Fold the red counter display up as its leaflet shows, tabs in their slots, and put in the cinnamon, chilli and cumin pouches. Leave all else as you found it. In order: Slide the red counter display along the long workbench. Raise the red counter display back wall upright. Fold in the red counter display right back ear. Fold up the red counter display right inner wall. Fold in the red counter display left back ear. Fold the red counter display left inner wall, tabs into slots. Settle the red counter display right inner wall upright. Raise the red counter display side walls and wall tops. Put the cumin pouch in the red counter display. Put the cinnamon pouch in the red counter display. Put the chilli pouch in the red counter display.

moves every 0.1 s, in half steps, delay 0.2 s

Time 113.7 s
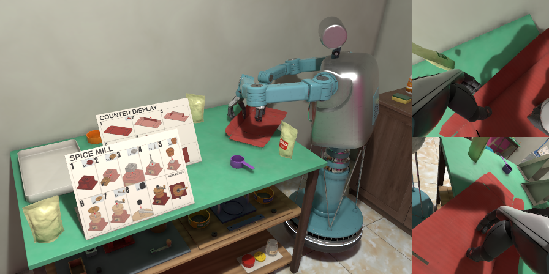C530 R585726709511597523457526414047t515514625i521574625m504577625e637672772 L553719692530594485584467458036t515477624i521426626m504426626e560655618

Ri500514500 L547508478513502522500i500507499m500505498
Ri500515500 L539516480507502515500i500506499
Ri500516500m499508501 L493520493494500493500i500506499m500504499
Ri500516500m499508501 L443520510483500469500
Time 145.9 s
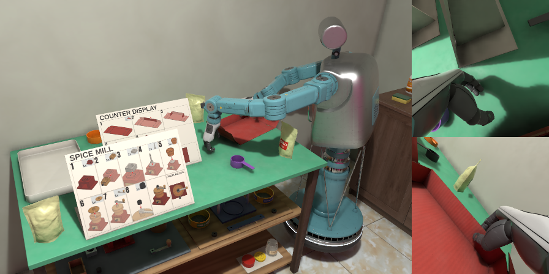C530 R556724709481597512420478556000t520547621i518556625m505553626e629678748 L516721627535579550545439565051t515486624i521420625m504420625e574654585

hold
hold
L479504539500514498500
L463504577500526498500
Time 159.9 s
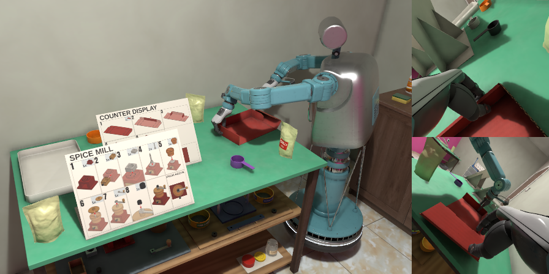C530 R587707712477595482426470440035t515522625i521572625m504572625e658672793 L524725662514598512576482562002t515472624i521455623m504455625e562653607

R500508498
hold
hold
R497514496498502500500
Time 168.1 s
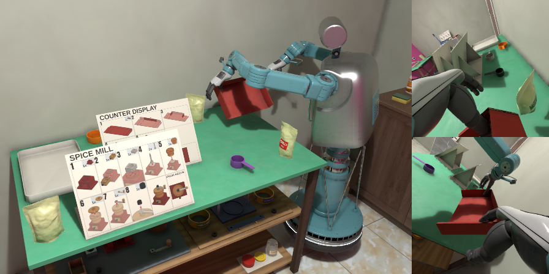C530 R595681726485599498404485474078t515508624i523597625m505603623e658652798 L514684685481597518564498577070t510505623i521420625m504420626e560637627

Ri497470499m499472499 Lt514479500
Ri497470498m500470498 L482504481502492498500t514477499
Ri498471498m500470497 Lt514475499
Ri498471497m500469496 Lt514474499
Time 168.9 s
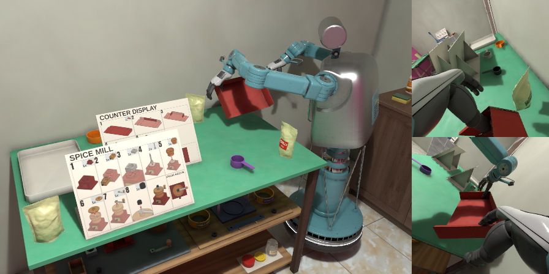C530 R595680726482598497405482476073t515505624i521590625m503595625e659652798 L515684688483597520565496576068t512503623i521420625m504420626e560637628

Rm501467494 Lt516471498
Rm501466493 Lt517470498
hold
R516506507m500465492 Lt517468497
Rm500465492
Rm501464491 Lt517467497
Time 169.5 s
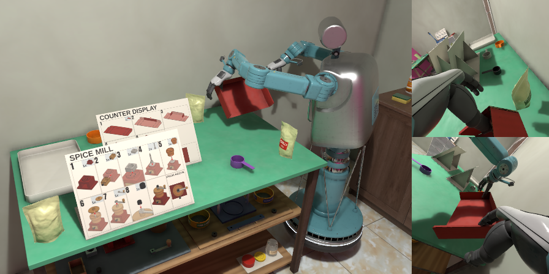C530 R595680726482598497405482475071t515505624i521588626m504593625e659652798 L515683688484597520565496576068t513502624i521420625m504420626e560636628

Rm501464491 Lt517466497
Ri499474496 Lt518465496
Lt518464496
Rm501464490 Lt518463496
Ri498475496 Lt518462495
hold
Ri497476496 Lt518461495
Lt518460494
Ri497477496
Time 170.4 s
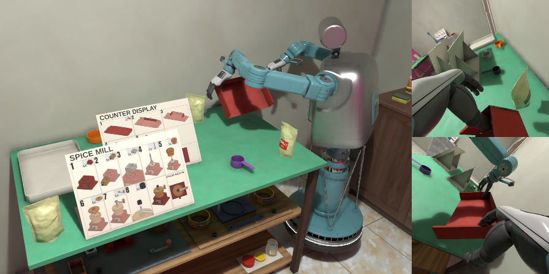C530 R595680726482598497405482476069t515505624i521587625m505591625e659652798 L516683688484597520566496575067t514501624i521420625m504420626e560636628

Ri498477497 Lt518459494
Lt518459494
hold
Ri497477497
Ri497478497
hold
Ri497478498m500465491
hold
hold
Ri498478498 Lt518459494
hold
Ri498479498
hold
hold
Lt518459494
hold
Rm500464490
Ri498480498
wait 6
Ri498481498
hold
hold
hold
Ri498481499
hold
Ri498482499
hold
hold
hold
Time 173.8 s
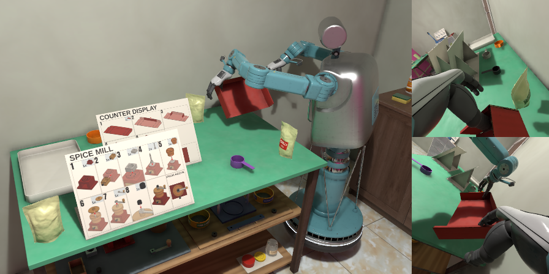C530 R595680726482598497405482475070t515505624i521588625m504592625e659652798 L516683688484597520566495575066t514501624i521420625m504420626e560636628

hold
hold
hold
hold
Ri499482498
hold
Ri499483498
hold
hold
Ri498483499
hold
Lt517459494
hold
hold
Rm501464491
hold
hold
hold
hold
hold
hold
hold
hold
hold
Ri497482499
hold
hold
hold
hold
hold
hold
hold
hold
Lt516459494
hold
hold
hold
hold
hold
hold
Ri498481499
hold
hold
hold
hold
hold
hold
hold
hold
hold
hold
hold
hold
Rm500463490
hold
Ri498481498
hold
hold
hold
hold
hold
hold
hold
hold
hold
hold
hold
hold
hold
hold
hold
hold
hold
hold
Ri498482499
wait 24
Lt516459493
hold
Ri498481498
hold
hold
hold
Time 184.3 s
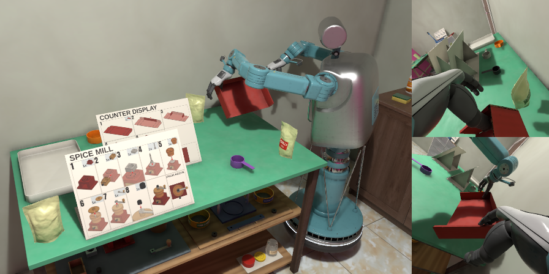C530 R595680726482598497405482475071t515505624i521588625m504593625e659652798 L516683688484597520566495575065t514500624i521420625m504420626e560636628

hold
Ri498481499
hold
Lt515460493
hold
hold
hold
hold
hold
hold
Lt516461494
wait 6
Lt515461494
hold
hold
R516512501 L473508469
R514520491 L474514460t516461494
R512528477i498481498 L473522448
R510532469 L474524440
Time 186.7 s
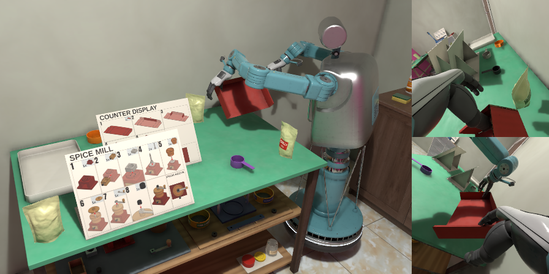C530 R595681725482598497405482475071t515505624i521588625m504593625e658653797 L516684687484597520566495575065t514500624i521420625m504420626e560637627

R507536464 L475526438
R507538462e471514477 L475528438
R506542460 L477532437
R508544460i498483499 L477536437
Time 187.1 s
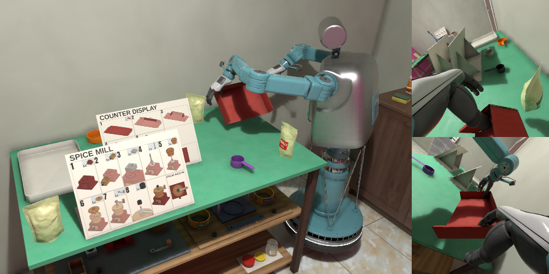C530 R593686717482598497405482475069t515505624i521587625m504591625e652656793 L515689679484597520565495576064t514499624i521420625m504420626e560639621

R509546464i498484499 L478538441t515463494
R508546470i498485499 L479536447
R509542476i498486499 L481532455
R511538483i498488499 L480530463t515465495
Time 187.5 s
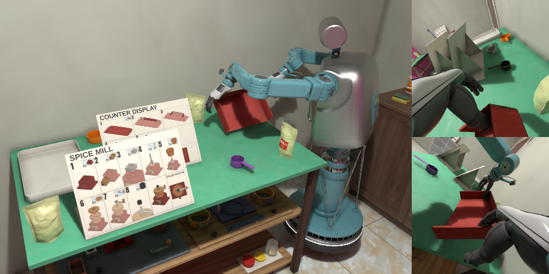C530 R592694708482598497405482476067t515505624i521585625m504589625e645660787 L514696671484597520565495576063t514498624i521420625m504420626e561643613

R507534505501498494500m501468491 L474530483496498499500e500504500
R501532524502494491500i499490499 L467532500491506496500
R500534531502490491500 L465532507489512494500t514466495
R503536526502488491500i499491500 L467538500490512492500
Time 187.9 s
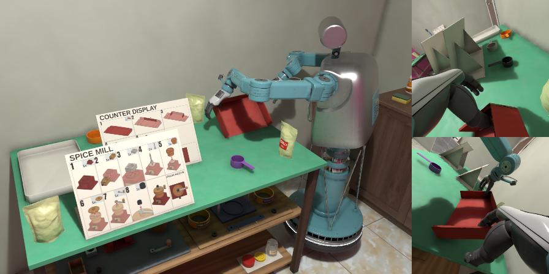C530 R590700706484599497405483474066t515505624i520584625m504588625e643664784 L513702669486597519567495574063t515498624i521420625m504420626e562645610

R506538521502488491500i499491500 L470542494490512492500t512467496
R507542517504488489500i499491500 L474546491489512494500t510467496
R507544517504488489500i499491500e512504510 L477548488489514494500t509468496
R509544514504488491500e512504510 L479548486491514494500t507468496
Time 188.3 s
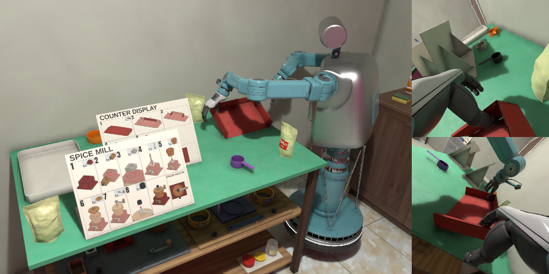C530 R588706710488599496407488465067t515505624i521587625m504588625e647665787 L511710672495599513576495565063t519498624i521420625m504420626e560647615

R511542512502490491500m500469491 L479544486491512496500t506468497
R510542510502492491500i499491500 L481544486491510496500t504469497
R510540510502492491500 L481542486493508495500t503469497
R510536508503492493500m501470491 L482536483493508495500t502469497
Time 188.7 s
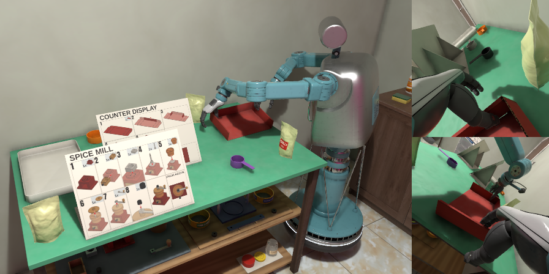C530 R588713712493600497410493457068t515505624i520588625m504588625e649666788 L510719673502600506583495555063t521498624i521420625m504420626e560650619

R512526508503496495500i500491500 L482520483t501469497
Ri501491500 L484510481t501470498
Rm501471491 Lt501470498
Ri501491500 Lt501470498
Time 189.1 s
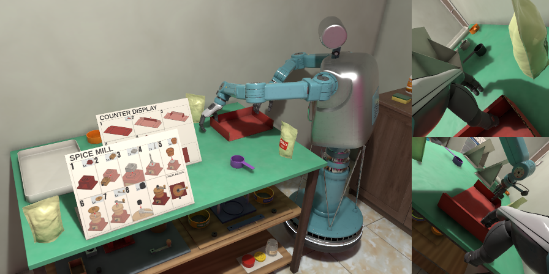C530 R588718712496600497412495453067t515505624i520588625m503587625e649668788 L510724673506600502587494549062t519497624i521420625m504420626e559653621

Lt501470498
Rm501472491 Lt501470498
Ri500492500 Lt501470498
Lt501470498
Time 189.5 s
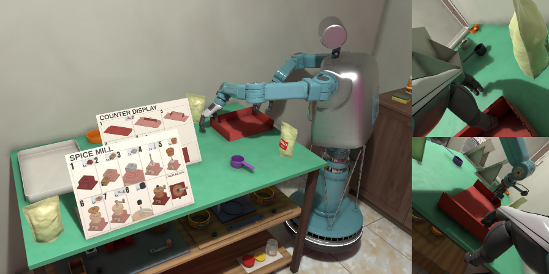C530 R588718712496600497412495453068t515505624i521588625m504587625e649668788 L510725673505600502587494550063t516498624i521420625m504420626e559653621

Rm501472492
hold
Rm500473492
Lt502470498
hold
Ri500492501
hold
Rm500474492 Lt501470498
hold
hold
Lt502471498
Ri501492500
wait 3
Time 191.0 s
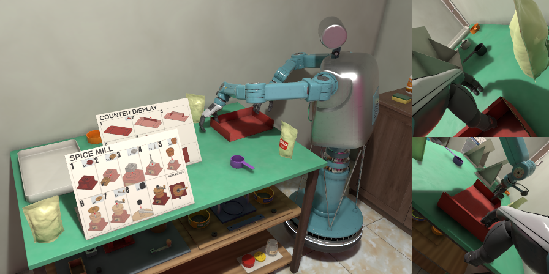C530 R588718712496600497412495453068t515505624i522589625m504588625e649668788 L510725673505600503586494550063t514498624i521420625m504420626e559653621

Ri500492499 Lt503471499
Rm501474493
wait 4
Ri499492501
hold
hold
hold
Lt503470498
Rm499475493
Rm499475494 Lt503469498
hold
Ri500491500
Lt504470498
Rm501475494
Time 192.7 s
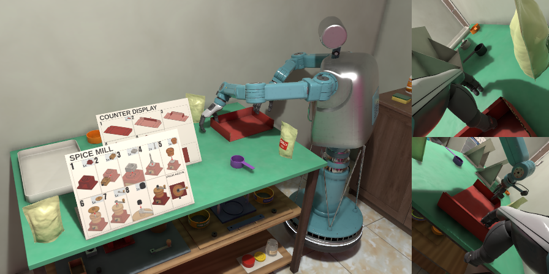C530 R588718713496600497412495453068t515505624i521589625m504588625e649668788 L510725673505600502586494550064t514499624i521420625m504420626e559653621

hold
hold
Lt503469498
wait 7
Ri500490500
hold
hold
hold
Ri501490500
hold
Lt504468498
hold
R509508504m500475495 L487500484
R502508500i500490500 L494500489
R495508495 L499500494
R490506492i499492500 L504500497
R486504493m501480495 L508502498t503473497e500494500
R484504491i500498500m501484495 L510502500t502477497
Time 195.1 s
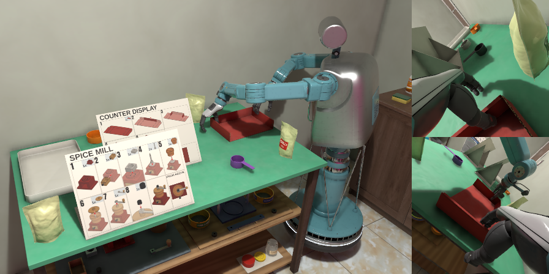C530 R587718712497600498412496453064t515505624i522585625m504584625e648668787 L511724673505600502586495550059t515494625i521420625m504420626e559653621

R486504491i500501500m501488496 L508502500t501482497
Ri500507500m500492497 Lt501489498
Ri500508500m500496499 L500502498t500495499
Rm499499500 Lt500499500
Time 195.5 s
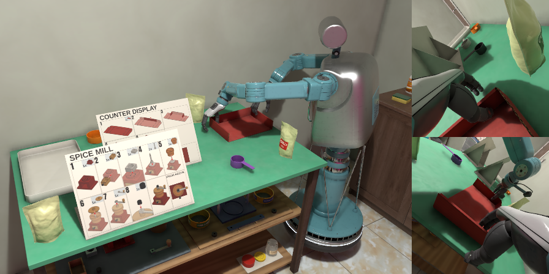C530 R583719710497600498412497453058t515505624i521580625m505575623e645668784 L513724674505600503586495551044t517479624i521420625m504420626e559652621

Rm499501500 Lt499502500
Rm499504501 Lt499505500
Rm500505501 Lt499507500
Rm500507501 Lt499509500
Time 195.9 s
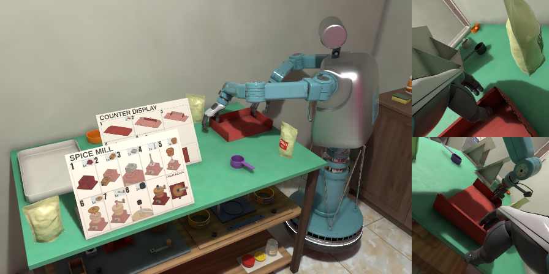C530 R583719710497600498412497453062t515505624i521588625m504576623e645668784 L513724674504600502586495551044t516479624i521420625m504420626e559652621

Rt500501500i500499500m500507501 Lt499510501
R496500499t500498500i500503500m500509501 L502502502t500514501i500494500m500495500
R493500495m500507501 L505502503t500512500i500492500m500493499
R491500494 L507500505t500507500m500493500
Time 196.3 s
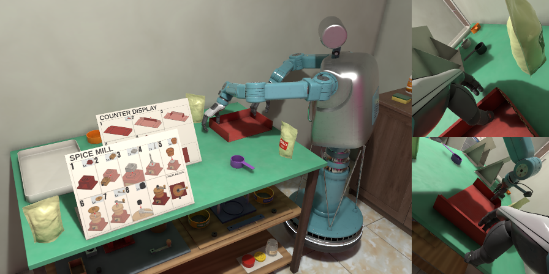C530 R583719710497600498412497453066t515505624i521588625m504583625e645668784 L513725674504600502586495551053t515488624i521420625m504420626e559652621

R493500495 L507500505t500501500i500497500
R491500496t500499500 L507500503t500498500
R491500496 L507500503t500496500
R491500496 L505500503t500496500
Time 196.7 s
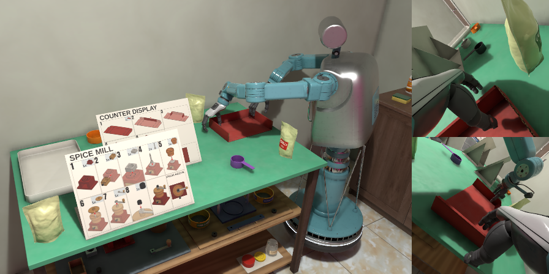C530 R582719709497600498412497453072t515504624i521591625m504590626e644668783 L514725675504600502586495551071t515499624i521413625m504413625e559652621

R493500495 L505500505
R495500497 L505500503
hold
hold
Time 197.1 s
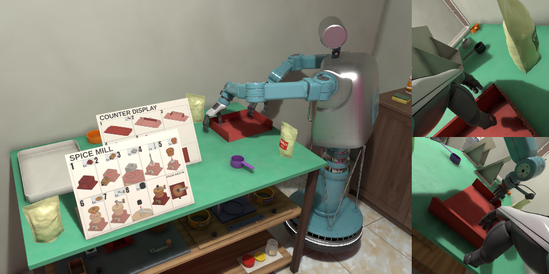C530 R580719708497600498412497453073t515503624i521591625m504590626e643668782 L515725675504600502586495551067t515495625i521412625m504412626e559652622

R500500500
hold
R500486500 L500484500t500497500i500505500m500505500
R500450500e493464506 L500446500t500496500
R500420502 L500410502t500496500i500505500m500505500
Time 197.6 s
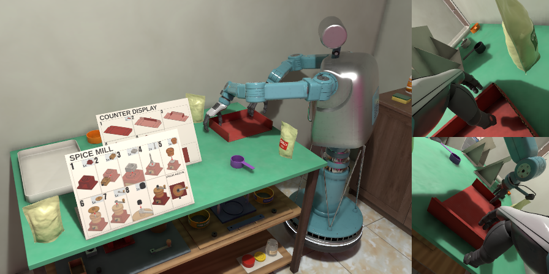C530 R580719708497600498412497453073t515503624i521591625m504590626e643668781 L516725675505600502586495551067t515494625i521413625m504412626e559652622

R503408504 L499396504500498502500t500496500i500504500m500504500e503452493
R507414515502506498500 L497400515503492505500t500496500e503452505
R518428539502514498500 L495406534508484511500t500496500i500504500e501460524
R528446560501522496500 L493412548511474516500t500500499i500501500e500466541
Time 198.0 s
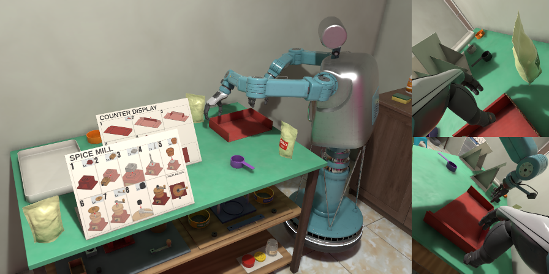C530 R580703708497600498411497454073t515503624i521591625m504590626e642660783 L515707676503600503585496552056t515490625i521419625m504418626e560646620

R534458575501528496500 L491416557512470520500t500496500i500503500m500502500
R530470565503526495500 L486420560513466522500t500499500i500499500m500500499
R518484537 L476428562515462525500t500499500
L463444560518458529500t500501500m500499500
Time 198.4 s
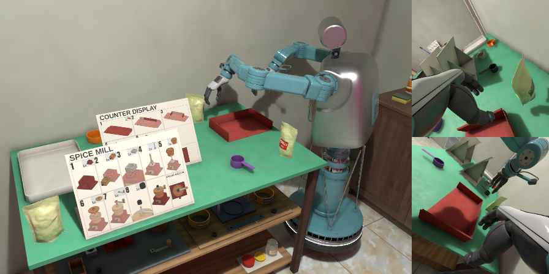C530 R586692721499600500405499469073t515503624i521591625m504590626e648652790 L513688687490599511575500567051t515486624i521421625m504420626e560638627

R498500500500500500500 L448470553521456533500
L438496545521454533500
L428516539519454531500e523528595
L433524532516460527500e530532596
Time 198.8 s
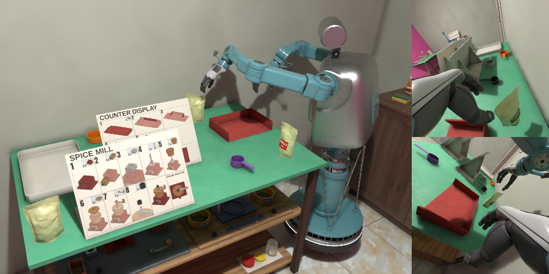C530 R587691724500600500404500472073t515503624i521591625m504590626e651650792 L504678699466592517550503586052t515486624i521420625m504419625e561636644

L458516517510476518500
L485506505
L496500499501500504500
hold
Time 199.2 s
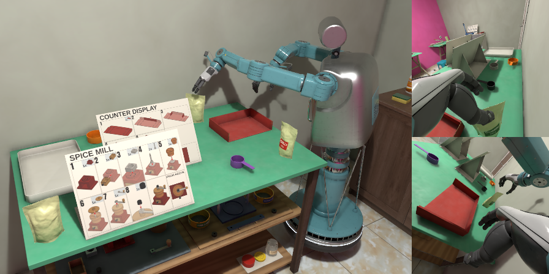C530 R587691724500600500404500472073t515503624i521591625m504590626e651651792 L492681704449584515528500596052t515486624i521420625m504419625e566642662

hold
L500506500500502500500t500499500m500501500
L503524495500506500500t500495500i500505500m500505500
L505546493500512500500
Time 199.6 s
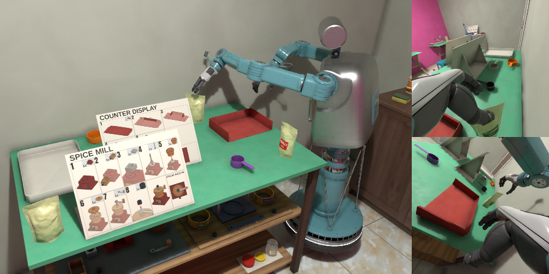C530 R587691724500600500404500472073t515503624i521591625m504590626e651650792 L492681704448584516529500596052t515486624i521420625m504419625e566642662

L503560495t500495500i500505500m500505500
L500562498500504500500t500496500i500505500m500505500
L500560502t500496500i500505500m500505500
L500556500t500496500i500505500m500505500
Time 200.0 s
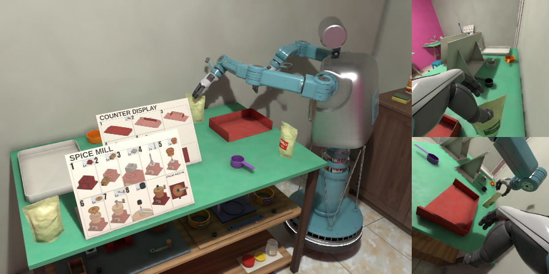C530 R587691724500600500404500472073t515503624i521591625m504590626e651651792 L493691703449584518534500594042t515482624i521425625m504425625e564645657

L500536500t500496500i500505500m500505500
L500514500t500496500i500505500m500505500
Lt499496500i500505500m500505500
Lt499496500i500505500m500505500
